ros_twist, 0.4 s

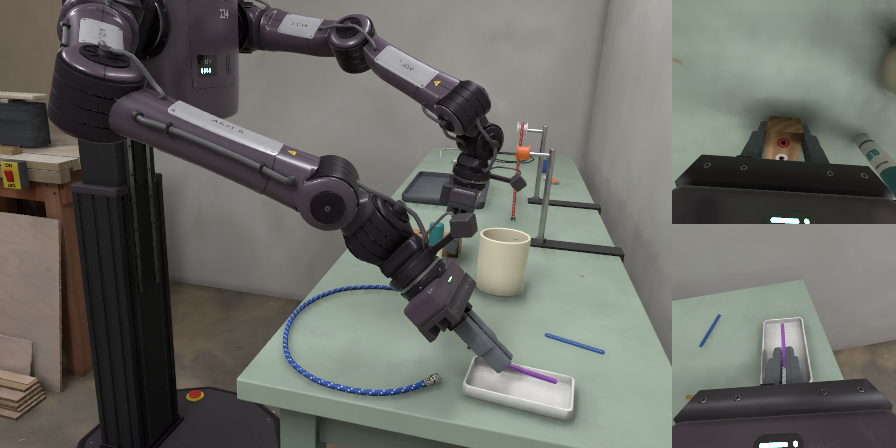R 712 -375 40, 76 -6 -65, -8 -100 0, 5. L 605 71 22, -14 0 -99, -2 -100 0, 45. Base. Camera 710 -1004 391, -29 91 -30, 95 31 2

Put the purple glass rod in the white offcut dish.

right_twist: {linear: {x: 0.000, y: -0.001, z: -0.040}, angular: {x: -0.01, y: 0.02, z: 0.00}}
right_gripper: {position: 0.004}
left_twist: {linear: {x: 0.000, y: 0.000, z: 0.000}, angular: {x: 0.00, y: 0.00, z: 0.00}}
left_gripper: {position: 0.035}
cmd_vel: {linear: {x: 0.000, y: 0.000}, angular: {z: 0.000}}
